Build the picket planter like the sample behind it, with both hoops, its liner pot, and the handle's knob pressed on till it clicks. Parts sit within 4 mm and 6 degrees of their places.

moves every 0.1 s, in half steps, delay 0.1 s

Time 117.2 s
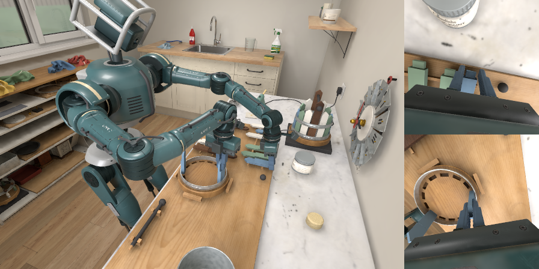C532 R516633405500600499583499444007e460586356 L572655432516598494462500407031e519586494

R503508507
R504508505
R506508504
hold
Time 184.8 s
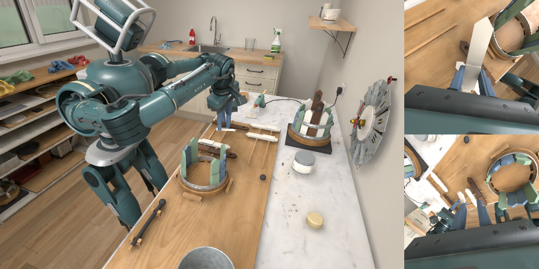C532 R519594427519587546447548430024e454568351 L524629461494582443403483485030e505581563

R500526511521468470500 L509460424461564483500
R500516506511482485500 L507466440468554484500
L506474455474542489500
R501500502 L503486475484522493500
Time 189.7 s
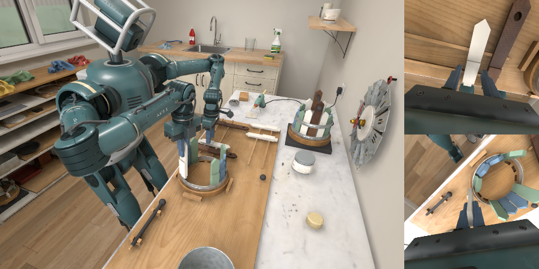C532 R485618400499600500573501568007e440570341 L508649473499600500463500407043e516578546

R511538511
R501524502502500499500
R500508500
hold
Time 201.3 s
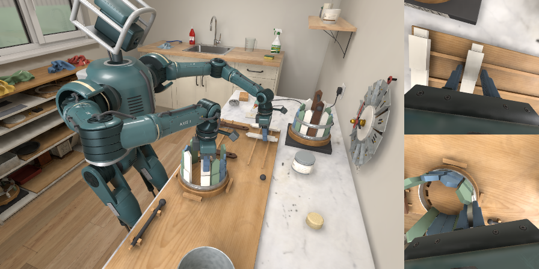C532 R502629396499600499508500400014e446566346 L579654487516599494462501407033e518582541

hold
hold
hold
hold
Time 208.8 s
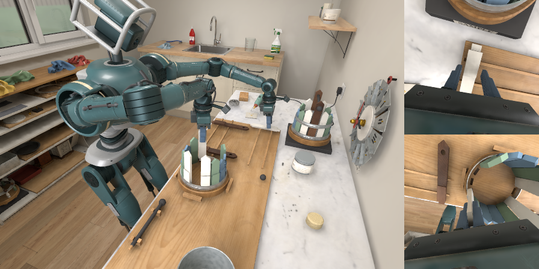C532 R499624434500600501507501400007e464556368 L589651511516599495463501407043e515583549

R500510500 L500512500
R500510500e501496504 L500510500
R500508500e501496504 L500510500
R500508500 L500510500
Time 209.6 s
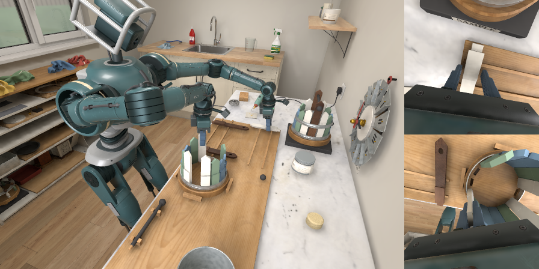C532 R499628434499600500507501400007e465557368 L589655511516599495463501407043e515585548

hold
hold
R500500500500500500510 L500500500500502500478
R500500500500500500508
hold
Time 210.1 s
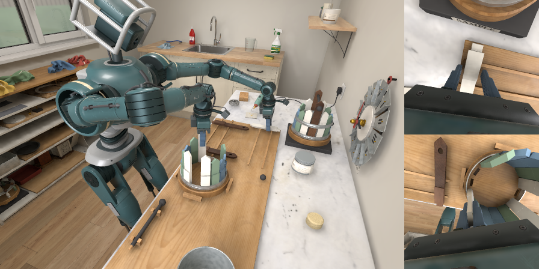C532 R499629434500600500507500400007e465557368 L589655511516599494463501407034e515585548

hold
hold
hold
hold
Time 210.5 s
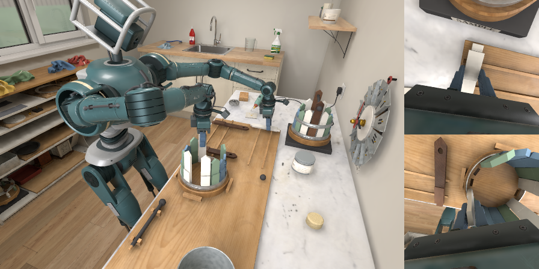C532 R499629434500600500507501400015e465557368 L589655511516599494463501407030e515585548

hold
hold
R502474499500500500509 L500472500
R502444499 L500442500
R502412499500502500500e491482499 L497406497499498503500e497458508
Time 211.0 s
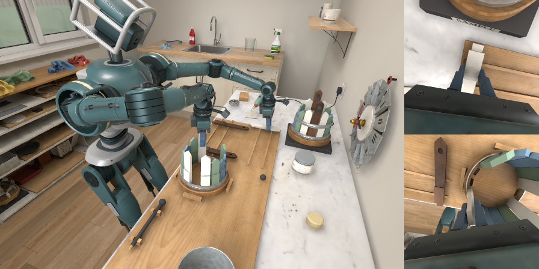C532 R499625434500600500507501400020e464555368 L589651511516599494462501407030e514582549

R506392498506504498500e474454495 L487392488498492505500e497452503
R521382494521514494500e460454479 L456412459492472518500e500460500
R539384491537526490500e457478461 L424446426487452528500
R553410488551532489500e462514446 L407472405484440536500
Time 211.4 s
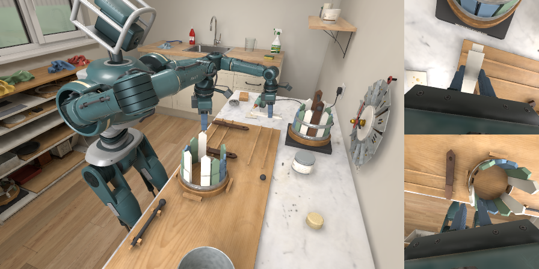C532 R502602433503599510500510401024e457548363 L583632506509599492476494403030e514574549

R560438488558536488500e464532441 L403480398483438539500
R559484486559536492500e471558441 L401484399484436541500
R555520487556532495500e477572447 L403484398484436541500
R543538490544522498500 L404484396482436541500
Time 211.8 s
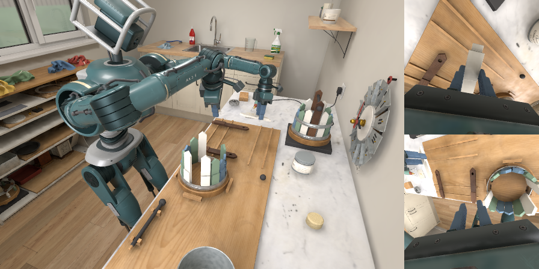C532 R514593430517587547478549416024e451559351 L562628485488597480525483404030e515574548

R528532494529514497500 L404482396481436540500
R512518498514508499500 L404482396481434540500
R504506499 L407482399481436540500e497504508
L416482406483442534500e498502505
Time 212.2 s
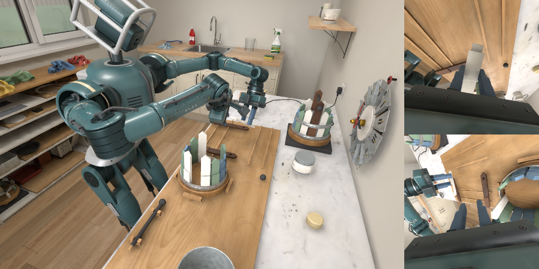C532 R519598429523577560471564429024e449565348 L542624463476588460569486429030e514575549

L429484416486448531500e499500503
L441488431487458527500
L453490445489466521500
L472494468492480512500
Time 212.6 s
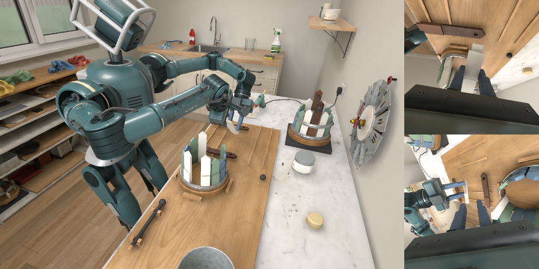C532 R520598429523577560471564429024e449565348 L528621447475579443591498458030e514575549

hold
hold
hold
hold
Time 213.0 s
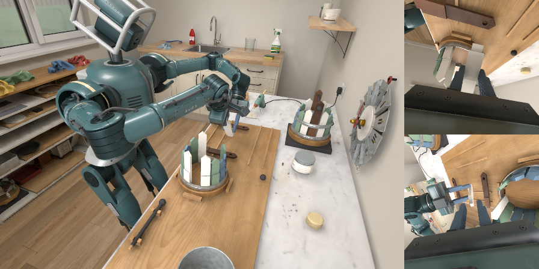C532 R520598429523577560471564429024e449565348 L526620445476576440593500463030e514575549

R505514513
R509530529
R513548540
R516554541499500498500
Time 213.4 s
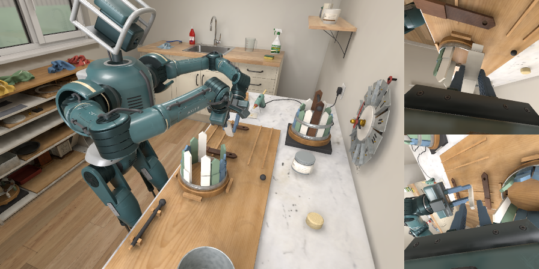C532 R521604434523577560471564429024e453567350 L526620445476576440593500463030e514575549

R516548535
R511534528
R506518515
hold
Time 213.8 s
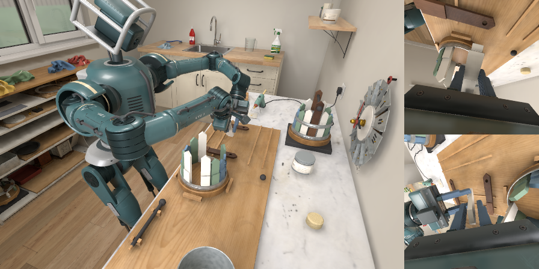C532 R524612440523577560472564429024e457570354 L526620445476576440593500463030e514575549

hold
R500500500500500500476
hold
hold
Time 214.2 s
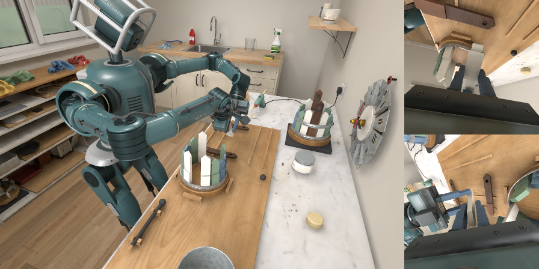C532 R524612440523577560472564429010e457570354 L526620445476576440593500463030e514575549

hold
hold
hold
L500500500500500500513
hold
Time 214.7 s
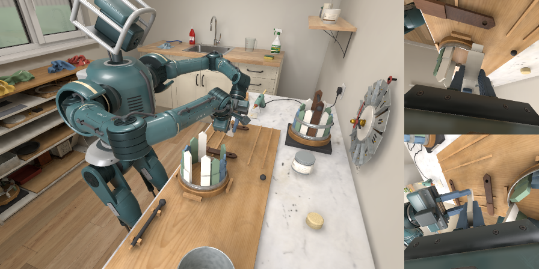C532 R524612440523577560472564429007e457570354 L526620445476576440593500463030e514575549

hold
hold
hold
hold
R490496487491506505500e493476498 L501486514501504497500
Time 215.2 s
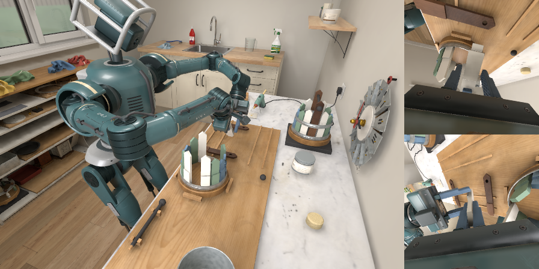C532 R524612440523577560472564429007e457570354 L526620445476576440593500463043e514575549

R484494476482514509500e493456503 L501476530504514494500
R481496478468524517500e502434523 L483496534508538482500
R483504485458530525500e519426548 L465528531514562471500
R489510487453534529500 L454550526517576466500
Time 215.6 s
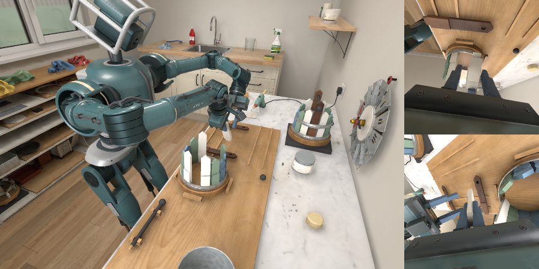C532 R520611436521590538454544423007e458558358 L522620451472583451580492440043e514574549

R493512488452536531500 L453554523516578464500e514494469
R493518483457534534500 L454556520516578464500
R491522478463530532500 L457554521518578463500
R480528471476520520500 L457554521518578463500
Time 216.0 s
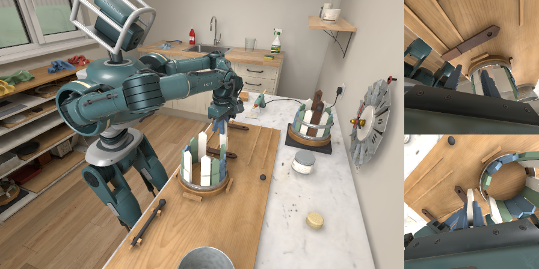C532 R518615432503600505430506429007e466550374 L513632456475594478531486406043e517574542

R474530472490508508500 L459554520516576464500
R479534478499502503500 L460556520517574466500e513498461
R490534491 L465558516516568468500e512496454
R497524499 L476552511511548479500
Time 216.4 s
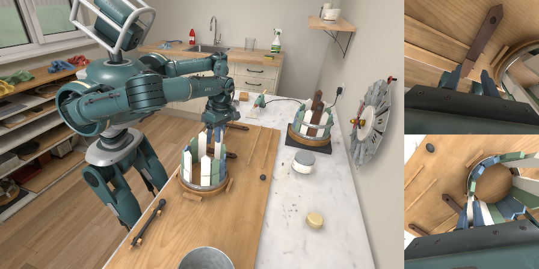C532 R514622427499600500427500432007e465552372 L504643460494600498475497403043e520573534

L487542505505526490500
L494526502500510496500
hold
hold
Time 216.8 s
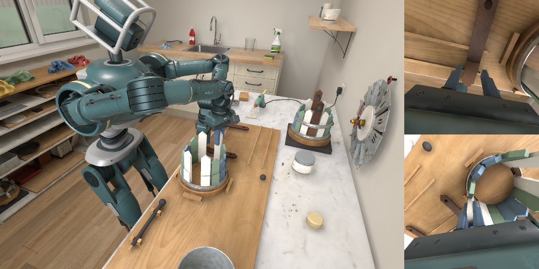C532 R514623428499600500427500432007e466552372 L503649461500600500463500407043e520575531

hold
L500502500
R500504500 L500506500
R500506500 L500510500
R500508500 L500510500
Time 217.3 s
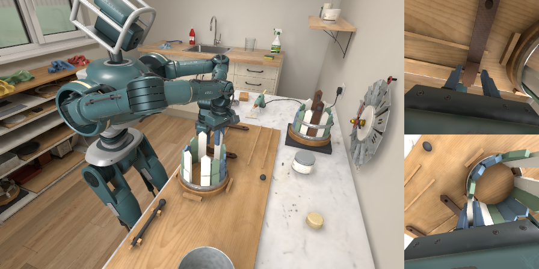C532 R514624428499600500427500432007e466553372 L502651461500600500463500407043e520576531

R500508500 L500510500
R500510500 L500510500
R500510500 L500510500
R500510500 L500510500
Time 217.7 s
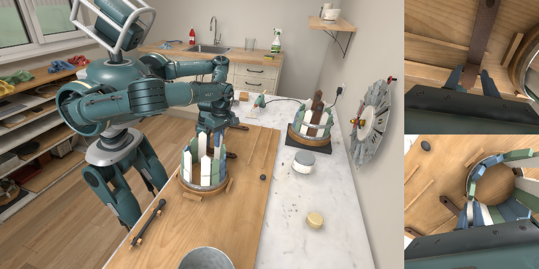C532 R514626427499600500427500432007e466553372 L503653461500600500463500407043e521577531

R500508500 L500510500
R500510500 L500510500
R500510500 L500508500
R500510500
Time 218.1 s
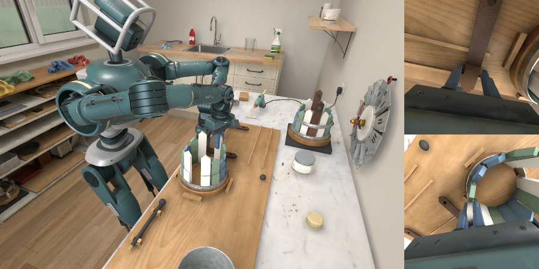C532 R514628428499600500427500432007e466555372 L503655461500600500463500407043e521578531

R500508500
hold
hold
R500500500500500500510 L500500500500500500478
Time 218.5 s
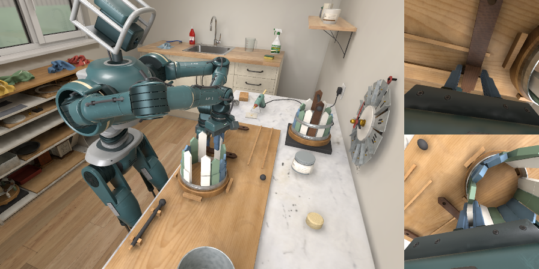C532 R514629428499600500427500432007e467555372 L502655461500600500463500407043e521578531

R500500500500500500508
hold
hold
hold
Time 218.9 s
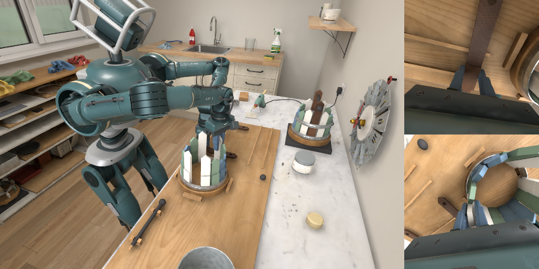C532 R514629428499600500427500432015e467555372 L503655461500600500463500407030e521578531

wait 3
R500474500500500500509e493482503 L502474499500502500500
R499444498e486468501 L506446500497508497500
R500410500502500499500e480460499 L524430501482528492500
R500390500506498498500e476458494 L543428500467552487500
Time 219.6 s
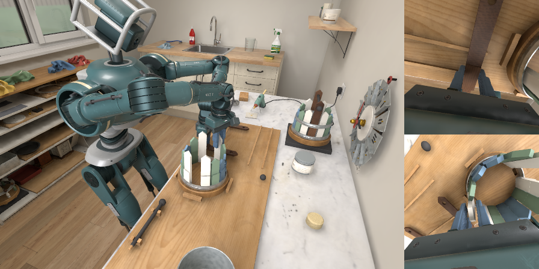C532 R514621427499600500427500432024e464550372 L504648460501600498459498409030e519574535

R503378497516488492500e464466473 L554434501459566484500
R505378490530478484500e453482450 L554440496458572480500
R506388483541470478500e448502432 L547448484456574481500
R506406483547466473500e450524425 L544452474456574481500
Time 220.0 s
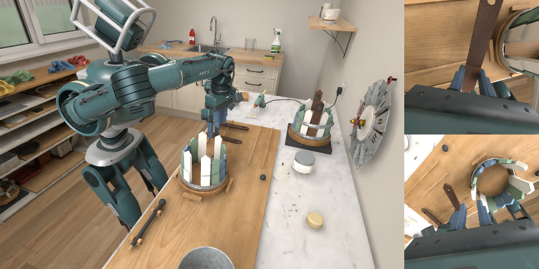C532 R515596426507598517435517426024e455545363 L514634460504594467421483442030e511574555

R506448483550466468500e452552420 L538458466455574479500
R506488483546468465500e454572421 L533462459453574479500
R505512485538474470500e463570439 L529464452455574479500
R505518490526482479500 L524468452458570480500
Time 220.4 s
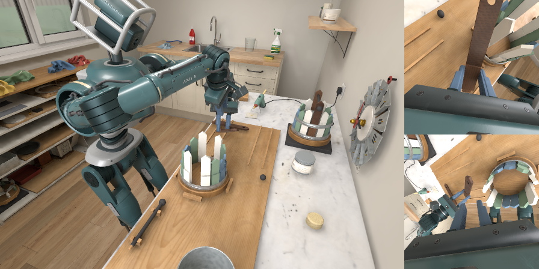C532 R516586422521583551462555426024e446558348 L522625452490578439401485497030e509580558

R502514495515490488500 L518476459464558484500
R501506497 L512484470474542489500
L505492485486522492500
L500496496494508496500
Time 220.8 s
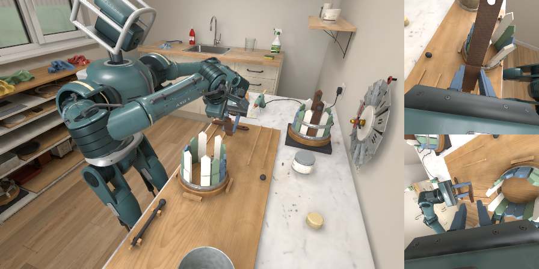C532 R517588421523576560472565429024e444562345 L526621444472565429406498535030e512585553

hold
hold
R505514513498500501500
R511530528
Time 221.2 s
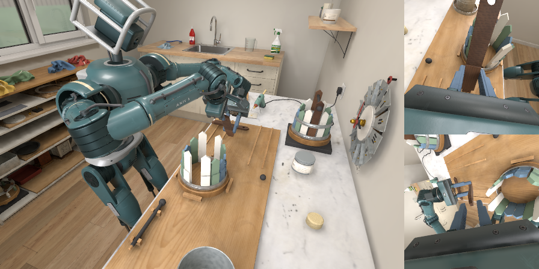C532 R517589421523576560471564429024e444562345 L526620444472564429407500537030e512586553

R515548539498500501500
R517554543
R514548537
R510536526
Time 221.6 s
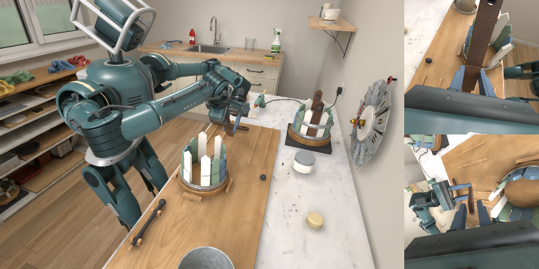C532 R520599429523577559471563428024e450565349 L526620444472564429407500537030e512586553

R505518513
hold
R500500500
R500500500500500500476
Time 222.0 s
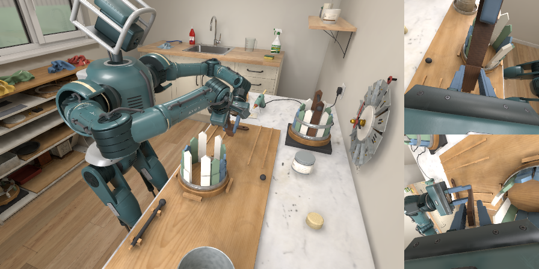C532 R521602432523577559471564428024e452566350 L526620444472564429407500537030e512586553

hold
hold
hold
hold
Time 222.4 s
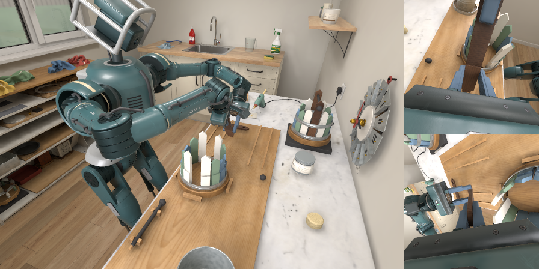C532 R521602432523577559471564428008e452566350 L526620444472564429407500537030e512586553

hold
L500500500500500500513
hold
hold
hold
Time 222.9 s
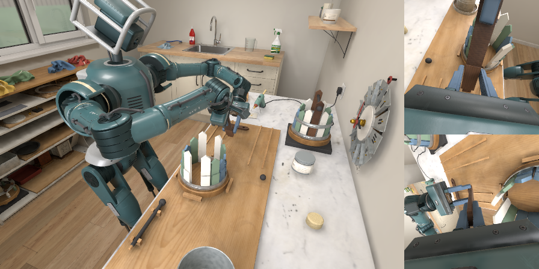C532 R521602432523577559471564428008e452566350 L526620444472564429407500537043e512586553

hold
hold
R504494483494488500500 L506486521503498501500
R511488468487474499500 L514476546505492502500
R526486462478454498500e539486539 L514484576518470508500e462470558
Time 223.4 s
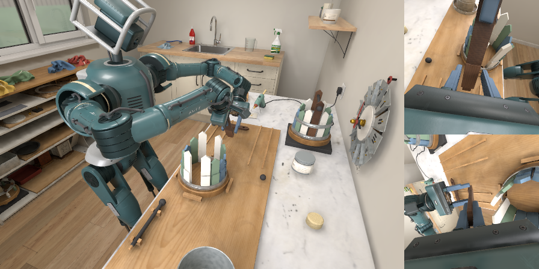C532 R522601430520579558475561425008e453566351 L527618447472565429406499535043e510584556

R542488460466436496500e560478567 L509504601531448514500e447466574
R551486459462426496500e572474590 L505518618539434517500e436472574
R550486457461422494500e567474601 L501524624544430519500e434482567
R541490450462420491500e553476597 L499526625545428521500e443488557
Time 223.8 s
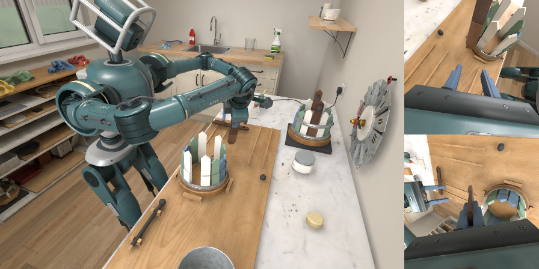C532 R530599421498590543516542411008e466561368 L528620469491578439401486496043e498579571

R530492445465418488500e536478581 L499526625545426521500
R515494438467414483500e513482540 L498528627547426521500
R497498432472410479500e490482491 L497530630547426521500
R476504428479406478500 L494540627547428521500
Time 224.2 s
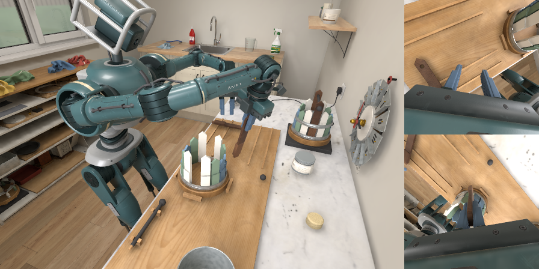C532 R535597409490598515570518431008e470558376 L528625496504594466421483441043e487578580

R458506426484404481500 L491554621544432519500
R441508426490400485500 L492576600536444516500
R429508427496398491500e430508407 L496590572526458511500
R417510436499396496500e424514414 L497584537516478507500
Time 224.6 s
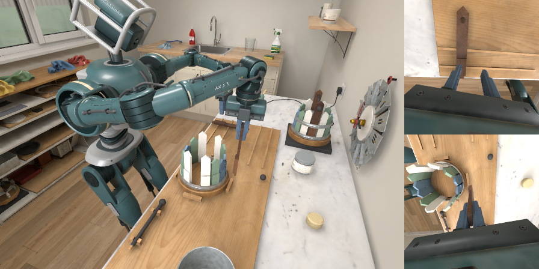C532 R525599394499600501600501494008e457558358 L527638519501600495457496410043e483580583

R408512452500394500500e424518425 L499564513
R402512480501394502500e431520439 L499534503
R400510507501396502500e439516453 L500510500500500500500
R407512525500406500500e453514467
